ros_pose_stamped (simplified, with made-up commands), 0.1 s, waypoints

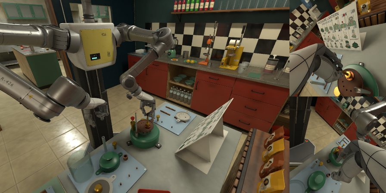R 494 -284 304, 0 0 -100, -24 97 0, 21, tips 14 25 134, 16 77 136, 7 47 80, -11 43 71. L 546 2 213, -1 -1 -100, -67 -74 2, 6, tips 16 -38 134, 26 -61 135, 6 -60 134, -11 -47 60. Base. Camera 980 -506 700, -59 65 -48, 74 67 0
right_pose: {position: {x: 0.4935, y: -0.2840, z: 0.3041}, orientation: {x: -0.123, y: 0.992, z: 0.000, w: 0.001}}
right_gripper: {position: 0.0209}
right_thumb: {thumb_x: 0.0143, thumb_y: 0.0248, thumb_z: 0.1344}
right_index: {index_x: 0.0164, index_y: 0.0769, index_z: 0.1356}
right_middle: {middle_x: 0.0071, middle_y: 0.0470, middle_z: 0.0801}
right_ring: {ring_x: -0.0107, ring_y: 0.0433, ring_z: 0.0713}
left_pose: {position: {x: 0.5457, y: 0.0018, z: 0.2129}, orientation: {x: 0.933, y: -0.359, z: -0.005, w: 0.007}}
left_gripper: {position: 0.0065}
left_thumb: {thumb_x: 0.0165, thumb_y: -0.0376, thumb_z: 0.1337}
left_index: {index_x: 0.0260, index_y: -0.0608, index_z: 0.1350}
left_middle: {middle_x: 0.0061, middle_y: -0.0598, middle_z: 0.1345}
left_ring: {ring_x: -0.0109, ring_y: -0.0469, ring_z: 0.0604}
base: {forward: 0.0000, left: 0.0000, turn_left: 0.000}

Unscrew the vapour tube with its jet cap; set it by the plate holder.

right_pose: {position: {x: 0.4931, y: -0.2836, z: 0.3040}, orientation: {x: -0.120, y: 0.993, z: -0.002, w: -0.006}}
right_gripper: {position: 0.0210}
right_thumb: {thumb_x: 0.0140, thumb_y: 0.0251, thumb_z: 0.1343}
right_index: {index_x: 0.0161, index_y: 0.0770, index_z: 0.1352}
right_middle: {middle_x: 0.0071, middle_y: 0.0472, middle_z: 0.0802}
right_ring: {ring_x: -0.0107, ring_y: 0.0433, ring_z: 0.0715}
left_pose: {position: {x: 0.5450, y: 0.0018, z: 0.2127}, orientation: {x: 0.932, y: -0.362, z: -0.006, w: 0.004}}
left_gripper: {position: 0.0000}
left_thumb: {thumb_x: 0.0154, thumb_y: -0.0501, thumb_z: 0.1290}
left_index: {index_x: 0.0246, index_y: -0.0563, index_z: 0.1337}
left_middle: {middle_x: 0.0065, middle_y: -0.0533, middle_z: 0.1324}
left_ring: {ring_x: -0.0109, ring_y: -0.0470, ring_z: 0.0604}
base: {forward: 0.0001, left: 0.0000, turn_left: 0.000}
